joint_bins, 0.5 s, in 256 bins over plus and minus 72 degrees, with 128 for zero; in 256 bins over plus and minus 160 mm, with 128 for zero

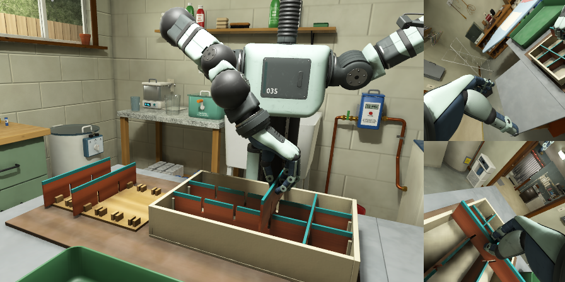R joints 111 18 49 76 18 -37 -89, 559 -31 117, -3 1 -100, 15 99 1, 2, tips 12 30 104, 17 43 106, 3 45 104, -11 40 102. L joints 156 56 55 115 73 -10 -34, 468 283 312, 0 0 -100, -100 0 0, 81, tips 13 10 103, 18 -89 104, 3 -89 105, -11 -90 102. Torso joints 741. Base. Camera 1095 -84 334, -96 -14 -25, -15 99 3

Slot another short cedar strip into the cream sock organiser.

123 128 127 126 125 128 126 0 128 128 128 128 128 128 128 128 128 128 128 128 128 128 128 128 128 128 128 255 128 128 128 128 128 128 128 128 128 128 128 128 128 128 128 128
